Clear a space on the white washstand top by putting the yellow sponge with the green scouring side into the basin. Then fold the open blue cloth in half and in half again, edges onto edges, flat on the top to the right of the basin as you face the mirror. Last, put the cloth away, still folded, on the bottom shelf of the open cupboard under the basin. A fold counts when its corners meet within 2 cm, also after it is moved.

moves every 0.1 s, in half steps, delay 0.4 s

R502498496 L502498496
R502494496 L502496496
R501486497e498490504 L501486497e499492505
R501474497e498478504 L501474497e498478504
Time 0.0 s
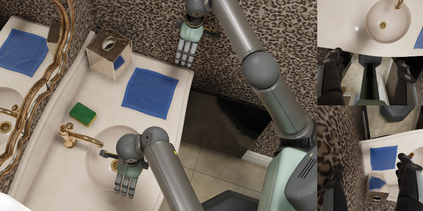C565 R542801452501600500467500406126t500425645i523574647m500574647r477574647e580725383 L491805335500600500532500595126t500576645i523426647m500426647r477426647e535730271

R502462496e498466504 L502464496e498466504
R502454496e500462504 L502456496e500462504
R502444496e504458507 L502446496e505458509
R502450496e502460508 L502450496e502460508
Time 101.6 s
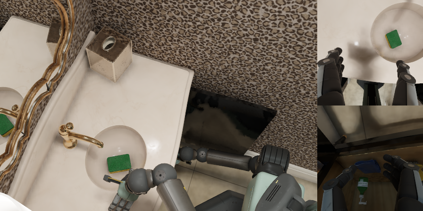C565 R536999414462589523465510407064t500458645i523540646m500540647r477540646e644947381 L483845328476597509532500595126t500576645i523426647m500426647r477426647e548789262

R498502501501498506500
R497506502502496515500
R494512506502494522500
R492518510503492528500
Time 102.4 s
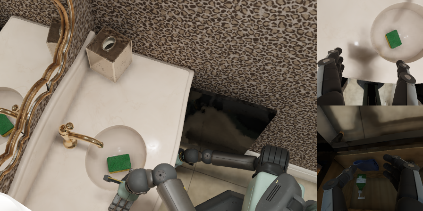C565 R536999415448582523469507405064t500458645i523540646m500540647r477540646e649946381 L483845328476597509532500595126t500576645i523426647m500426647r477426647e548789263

R490520511505490535500
R489518509504492533500
R491518508505492532500
R491516508504492530500
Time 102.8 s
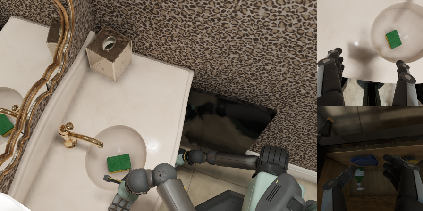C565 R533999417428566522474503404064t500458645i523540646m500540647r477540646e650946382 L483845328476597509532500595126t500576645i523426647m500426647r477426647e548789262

R492512507502494522500
R495506503502496515500
R498502501
hold
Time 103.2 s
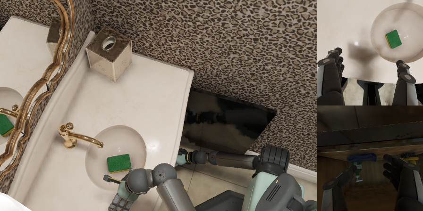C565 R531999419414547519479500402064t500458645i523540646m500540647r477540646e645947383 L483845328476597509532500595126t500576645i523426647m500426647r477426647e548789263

hold
R494490506499500494500t500499500i500502500m500501500r500502500
R488482512495500484500t500495500i500506500m500505500r500505500
R483474518492500475500t500492500i500509500m500508500r500509500
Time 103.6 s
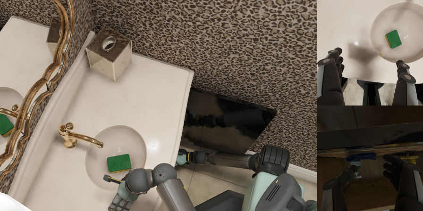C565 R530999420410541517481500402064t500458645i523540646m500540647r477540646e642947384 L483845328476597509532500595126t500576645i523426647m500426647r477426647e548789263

R476470519490500468500t500489500i500511500m500511500r500511500
R472472524491498466500t500487500i500512500m500512500r500512500e482492532
R470478523489498467500t500487500i500512500m500512500r500512500e464492533
R464484522490498471500t500488500i500511500m500511500r500511500
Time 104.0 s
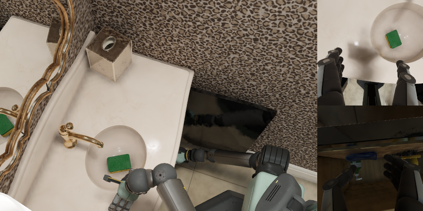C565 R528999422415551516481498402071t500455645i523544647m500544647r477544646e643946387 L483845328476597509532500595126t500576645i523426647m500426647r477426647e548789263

R460488522489498474500
R460494522489498474500
R460498522489498474500
R468504517491498477500
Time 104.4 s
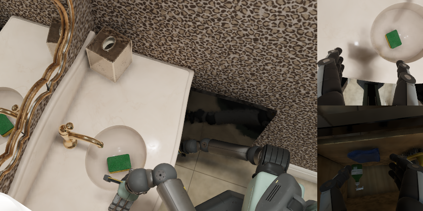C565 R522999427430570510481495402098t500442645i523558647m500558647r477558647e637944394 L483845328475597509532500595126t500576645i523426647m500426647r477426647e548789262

R475508513493498481500
R501500497500500500500
hold
R499498498
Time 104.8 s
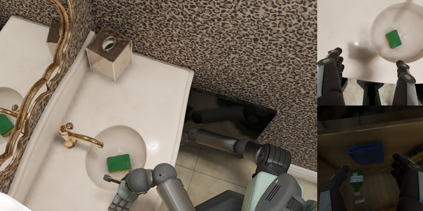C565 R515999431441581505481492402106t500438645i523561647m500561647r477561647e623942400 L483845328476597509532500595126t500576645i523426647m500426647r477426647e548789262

hold
hold
R499498498500508500500t500498500i500502500m500502500r500502500
R496498500502516499500t500494500i500506500m500506500r500506500
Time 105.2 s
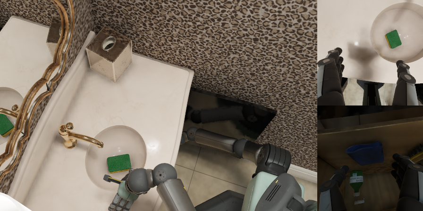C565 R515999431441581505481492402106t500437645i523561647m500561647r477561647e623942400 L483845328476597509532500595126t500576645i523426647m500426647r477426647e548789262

R490498499503526501500
R488496500503532501500
R489498497502534499500
R488498500502532499500
R487506501502522499500
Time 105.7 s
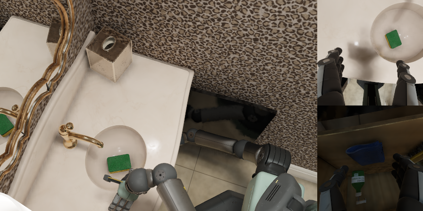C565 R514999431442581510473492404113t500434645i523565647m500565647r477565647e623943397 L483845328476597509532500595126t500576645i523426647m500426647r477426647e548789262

R487514501500510500500
R486520504
R486526504499500498500
R486528504496500498500
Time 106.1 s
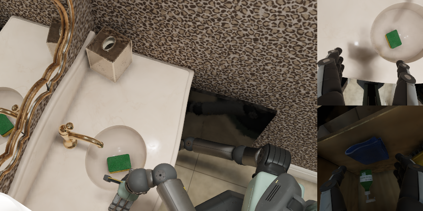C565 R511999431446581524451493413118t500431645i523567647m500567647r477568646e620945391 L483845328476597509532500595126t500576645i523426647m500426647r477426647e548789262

R486528504
R486528504497500499500
R488524503497498499500
R494512501
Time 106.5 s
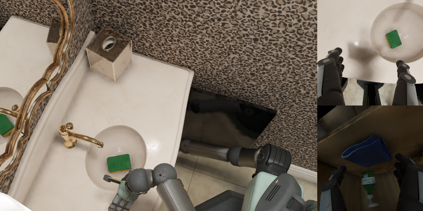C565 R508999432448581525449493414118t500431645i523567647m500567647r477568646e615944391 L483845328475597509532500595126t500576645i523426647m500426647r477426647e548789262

R497502499499500498500
hold
hold
hold
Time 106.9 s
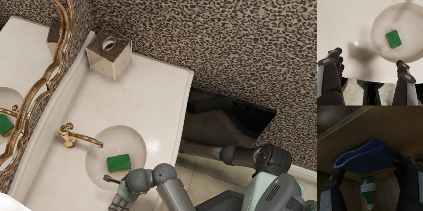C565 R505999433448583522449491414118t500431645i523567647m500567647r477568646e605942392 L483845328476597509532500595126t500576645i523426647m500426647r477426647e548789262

hold
R500498500501502502500t500502500r500499500
R501500502499502503500t500505502i500498501m500498501r500497501
R500500500498504501500t500509502i500496501m500496501r500496501
Rt500510502i500495501m500495501r500495501
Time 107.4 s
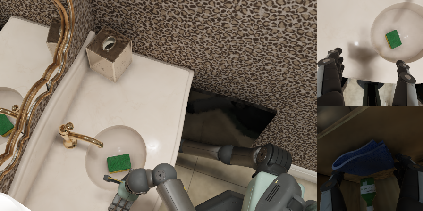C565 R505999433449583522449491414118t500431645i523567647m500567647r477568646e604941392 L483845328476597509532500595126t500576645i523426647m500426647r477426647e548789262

R499500498498502501500
R501500497498502501500t500507501
R500500493t500506501i500498500m500498500r500498500
R499500491500502500500i500498500m500498500r500498500
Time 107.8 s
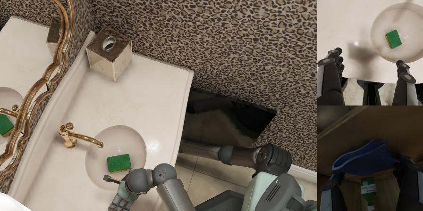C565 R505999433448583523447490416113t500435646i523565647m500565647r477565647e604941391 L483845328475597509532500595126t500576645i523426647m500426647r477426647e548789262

R499498491502502499500t500506500i500497500m500497500r500498500
R498498492502502499500r500497500
R497496495503502501500t500505500i500497500m500497500
R499494494504502500500t500504500m500497500r500497500
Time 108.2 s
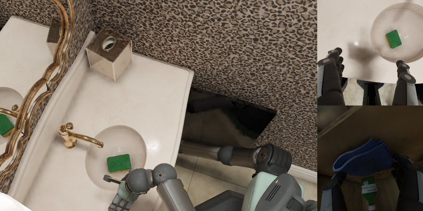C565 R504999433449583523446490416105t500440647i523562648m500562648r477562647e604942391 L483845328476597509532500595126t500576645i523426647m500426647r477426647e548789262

R499494494506502499500i500497500m500497500r500497500
R499496494t500504500i500497500m500497500r500497500
R498496497i500497500m500497500r500497500
R499496498502500499500t500504500i500497500m500497500r500497500
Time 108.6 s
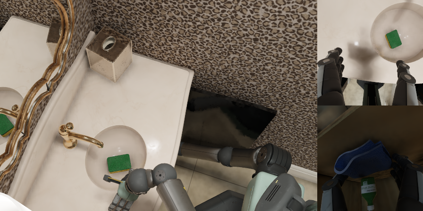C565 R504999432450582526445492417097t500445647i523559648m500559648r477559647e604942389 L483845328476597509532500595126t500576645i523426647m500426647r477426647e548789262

R501496502t500504499i500497500m500497500r500497500
R502498503502498499500i500496500m500497500r500497500
R503498505t500503499m500497500r500497500
R502498503502498499500
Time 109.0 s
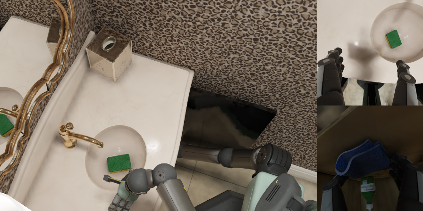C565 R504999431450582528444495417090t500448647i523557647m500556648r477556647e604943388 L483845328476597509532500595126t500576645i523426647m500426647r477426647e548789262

R502496503502498499500t500498500i500499500m500500499r500501500
R504496502502496499500t500494500i500501500m500502500r500502500
R503492501t500488499i500506499m500507499r500507499
R502486499t500493499i500501499m500502499r500502499
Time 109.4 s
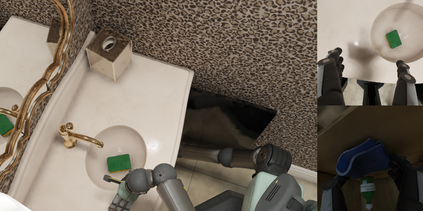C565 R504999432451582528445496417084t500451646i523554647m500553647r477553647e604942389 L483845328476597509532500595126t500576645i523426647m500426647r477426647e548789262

R503474501500498500500t500492499i500504499m500504499r500505499
R504464500t500492500i500505500m500505500r500506500
R508460493502498499500t500491500i500508500m500507500r500508500
R514462484502496499500i500506500e535510493
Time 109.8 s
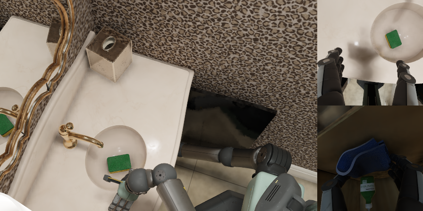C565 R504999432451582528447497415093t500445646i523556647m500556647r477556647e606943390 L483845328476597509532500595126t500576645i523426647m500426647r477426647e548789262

R525468471502490496500m500503500
R531474458503486493500
R529480459503488493500
R522484468502490496500
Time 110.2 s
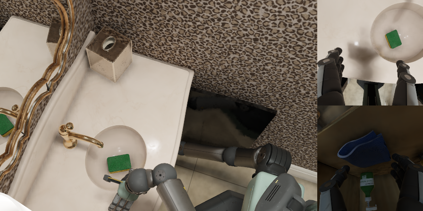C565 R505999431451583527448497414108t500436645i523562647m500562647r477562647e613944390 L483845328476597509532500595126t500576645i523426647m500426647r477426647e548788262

R513492483501494497500
R504496495
hold
hold
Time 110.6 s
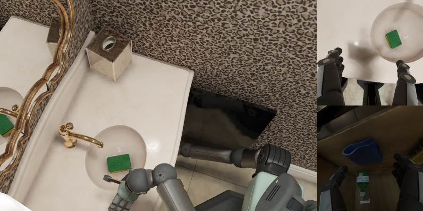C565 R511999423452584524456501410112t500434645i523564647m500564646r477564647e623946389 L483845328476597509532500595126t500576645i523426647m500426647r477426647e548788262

hold
Re497506483
Re495510468
R501500497e495508468
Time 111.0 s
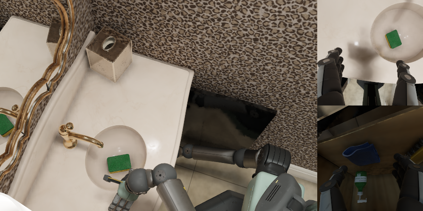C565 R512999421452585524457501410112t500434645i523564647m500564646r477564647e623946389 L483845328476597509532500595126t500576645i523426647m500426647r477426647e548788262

Re497504483
hold
R502498499
hold
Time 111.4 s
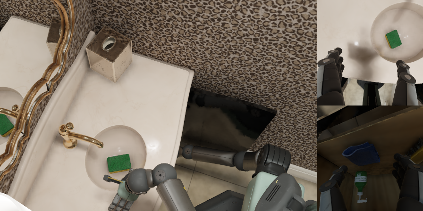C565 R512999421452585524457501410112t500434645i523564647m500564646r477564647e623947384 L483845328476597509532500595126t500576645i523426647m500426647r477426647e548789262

hold
R508500498501498506500
R516502495506494513500
R526506493508492521500
R533508492509490527500
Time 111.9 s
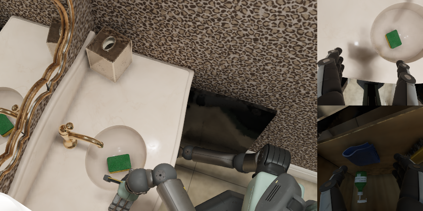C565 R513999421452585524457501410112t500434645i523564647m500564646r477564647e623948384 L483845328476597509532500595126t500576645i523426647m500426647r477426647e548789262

R536508490511488530500
R538510489513488532500
R537512492511488533500
R535516493510488532500
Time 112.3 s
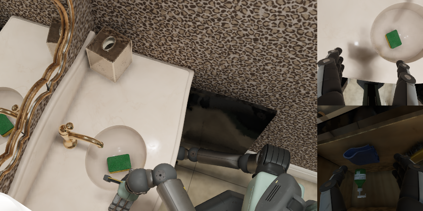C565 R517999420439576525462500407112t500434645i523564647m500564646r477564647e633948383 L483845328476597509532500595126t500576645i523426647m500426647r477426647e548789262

R531520493509490530500
R527524495509492530500
R518520496507494524500
R512512497505496516500
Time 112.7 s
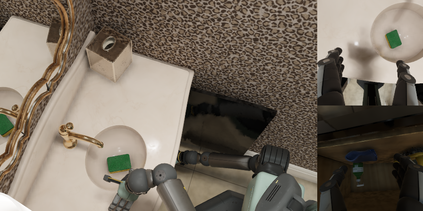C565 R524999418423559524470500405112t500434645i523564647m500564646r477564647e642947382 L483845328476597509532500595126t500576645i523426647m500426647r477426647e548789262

R505504497502498508500
R502500499
hold
hold
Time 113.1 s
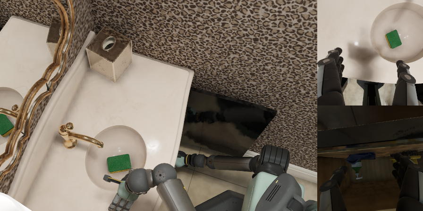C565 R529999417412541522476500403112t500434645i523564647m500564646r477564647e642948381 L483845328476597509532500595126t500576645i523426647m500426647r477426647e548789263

R496498486500506500500
R492500472500512500500
R488500458500516500500
R486498454500520500500
R488500458500518500500
